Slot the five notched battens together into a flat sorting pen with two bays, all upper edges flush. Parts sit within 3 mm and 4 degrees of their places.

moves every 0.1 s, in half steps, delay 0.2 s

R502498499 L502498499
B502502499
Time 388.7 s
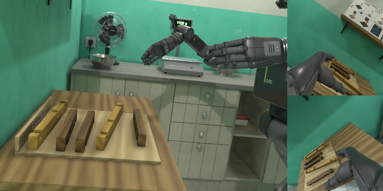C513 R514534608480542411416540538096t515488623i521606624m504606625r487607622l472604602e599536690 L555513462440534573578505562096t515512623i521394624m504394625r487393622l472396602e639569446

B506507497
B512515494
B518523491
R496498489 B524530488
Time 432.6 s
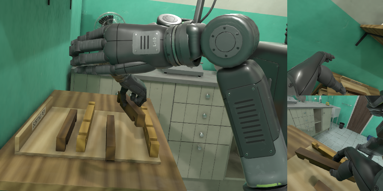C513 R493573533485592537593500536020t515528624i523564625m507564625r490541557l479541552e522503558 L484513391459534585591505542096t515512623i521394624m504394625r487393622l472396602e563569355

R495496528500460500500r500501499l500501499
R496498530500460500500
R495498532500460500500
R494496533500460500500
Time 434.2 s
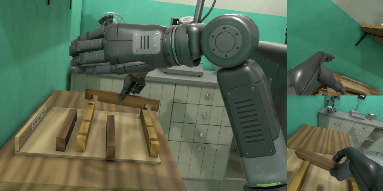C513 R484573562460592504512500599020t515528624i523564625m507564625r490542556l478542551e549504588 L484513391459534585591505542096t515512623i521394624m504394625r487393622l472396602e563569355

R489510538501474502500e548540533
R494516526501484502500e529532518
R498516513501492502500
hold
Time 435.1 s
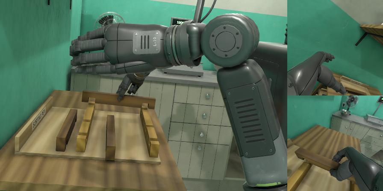C513 R481577570460592497492500600020t515528624i523564625m507564625r490542556l478542551e560514596 L484513391459534585591505542096t515512623i521394624m504394625r487393622l472396602e563569355

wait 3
Ri499488496r500501500l501498502
hold
hold
Rl501498502
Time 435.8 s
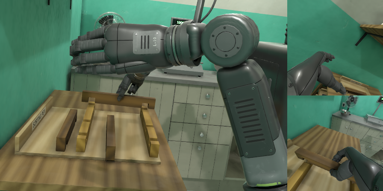C513 R481577570460592497493500600020t515528624i523564625m507564625r490542556l478542551e559514596 L484513391459534585591505542096t515512623i521394624m504394625r487393622l472396602e563569355

hold
Rl502498502
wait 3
R500500500501500497500
R500508500503502496500e488506495
R500524500e485514494
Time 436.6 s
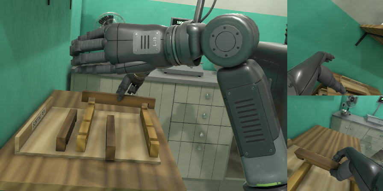C513 R481577570460592497493500600020t515528624i524564625m507564625r490543557l480538554e559513596 L484513391459534585591505542096t515512623i521394624m504394625r487393622l472396602e563569355

R502538499e490520499
R500534500
R502522499
R502512499
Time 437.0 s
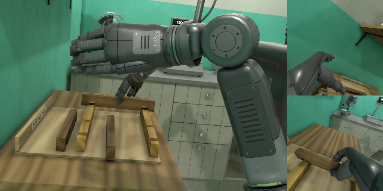C513 R481582570462592498493499600020t515528624i524564625m507564625r490543557l480538554e557516595 L484513391459534585591505542096t515512623i521394624m504394625r487393622l472396602e563569355

R504512500
R502516499
R502518499
R502516499
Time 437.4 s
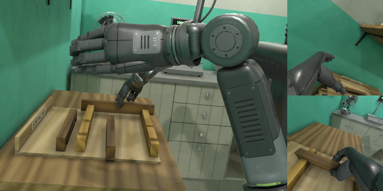C513 R481585570462592498493499600020t515528624i524564625m507564625r490543557l480538554e556517595 L484513391459534585591505542096t515512623i521394624m504394625r487393622l472396602e563569355

R502512499
R500506500
R500504500
R502500499
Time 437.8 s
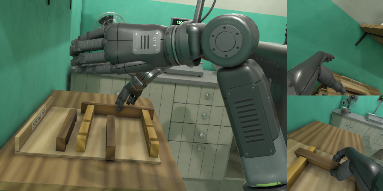C513 R481589570462592498493499600020t515528624i524564625m507564625r490543557l480538554e555518594 L484513391459534585591505542096t515512623i521394624m504394625r487393622l472396602e563569355

hold
R502500499
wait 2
Rt501513496i499494498m499493497l499500500
Rt500501500i500499500m500499500l500500501
Rt500499500i500501500m500501500l501500500
Rt500499500i500502500m500502500l501500500
Rt500499500i500502500m500502500
Rt500498500i500503500m500503500
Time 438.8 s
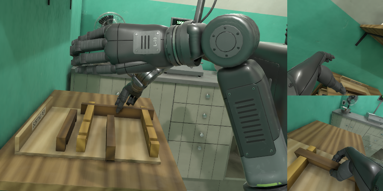C513 R481589570461592498493499600024t515526625i524565625m507565626r490543556l480538555e555518594 L484513391459534585591505542096t515512623i521394624m504394625r487393622l472396602e563569355

Rt500495500i500505500m500505500r500498503l500500501
Rt500496500r500498504l500500502
Rt500498500r500498507l500501504
Rl500501503
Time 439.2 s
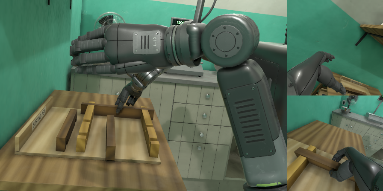C513 R481590570462592498493499600032t515523624i524569625m507570625r490542558l479538555e555518594 L484513391459534585591505542096t515512623i521394624m504394625r487393622l472396602e563569355

Rr500499504l500501502
R501494497
R501480497m499500500r500500502l500501501
R501460497
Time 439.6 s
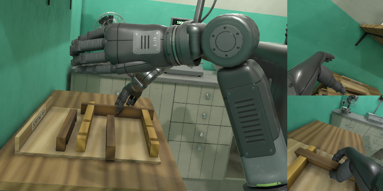C513 R481590570462592498493499600034t515522624i524571625m507571625r490540564l479538558e555518594 L484513391459534585591505542096t515512623i521394624m504394625r487393622l472396602e563569355

R502444492500496500500l500500501
R502438478500486500500
R503448464500476500500
R500470452500466500500
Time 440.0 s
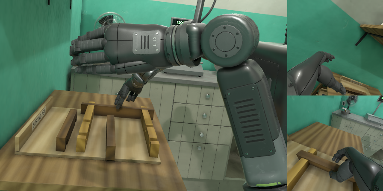C513 R481582569462592497492499600034t515522624i524571625m506571625r490540566l479539560e558516595 L484513391459534585591505542096t515512623i521394624m504394625r487393622l472396602e563569355

R499488441500460500500
R499496436500458500500e504494503
R500498438498458501500e502494499
R500498438498458501500
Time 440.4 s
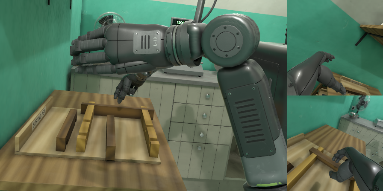C513 R481577559463592489469499595034t515522624i524571625m506571625r490540566l479539560e559516596 L484513391459534585591505542096t515512623i521394624m504394625r487393622l472396602e563569355

R500500438498458501500
R499498436500458500500
R498498439500458500500
R500498438498456501500
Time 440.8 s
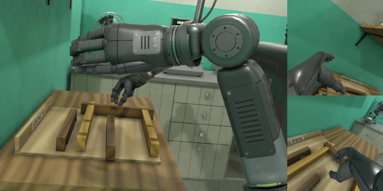C513 R481577547468592479445500583034t515522624i524571625m506571625r490540566l479539560e558515596 L484513391459534585591505542096t515512623i521394624m504394625r487393622l472396602e563569355

R500498438498458501500
R500498438498458501500
R497498437498458501500
R497498437498458501500e486490492
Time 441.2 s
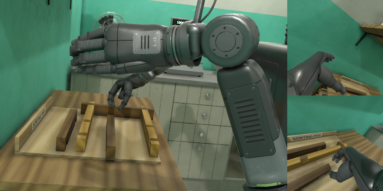C513 R481577534475592470423500564034t515522624i524571625m506571625r490540566l479539560e557515595 L484513391459534585591505542096t515512623i521394624m504394625r487393622l472396602e563569355

R498498439498458501500e481484487
R497498437500458500500e476486486
R497496437500458500500
R499498436500458500500
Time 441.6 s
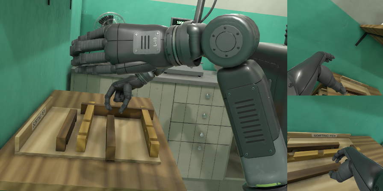C513 R481577522484592464409500540034t515522624i524571625m506571625r490540566l479539560e553513593 L484513391459534585591505542096t515512623i521394624m504394625r487393622l472396602e563569355

R500500438498458501500
R498498439498460501500
R497500442498462501500
R497504446498466501500e470484475
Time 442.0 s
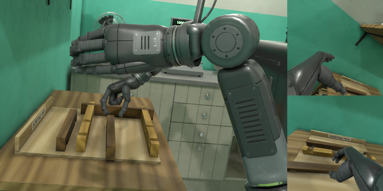C513 R480577510495592461401500514034t515522624i524571625m506571625r490540566l479539560e548511589 L484513391459534585591505542096t515512623i521394624m504394625r487393622l472396602e563569355

R500510459500474500500e475486480
R500518472500482500500
R501512486500490500500
R503512496
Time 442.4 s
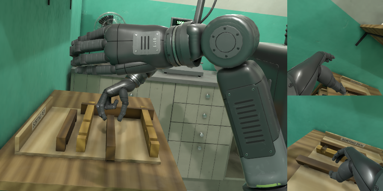C513 R480579500503592461400500492034t515522624i524571625m506571625r490540566l479539560e543509585 L484514391459534585591505542096t515512623i521394624m504394625r487393622l472396602e562569355

hold
hold
hold
hold
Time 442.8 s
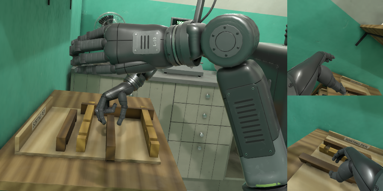C513 R480581499504592460401500490034t515522624i524571625m506571625r490540566l479539560e542510584 L484513391459534585591505542096t515512623i521394624m504394625r487393622l472396602e562569355

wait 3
R504518503498498501500
R504538503
R504546503
R501536502
R500520500
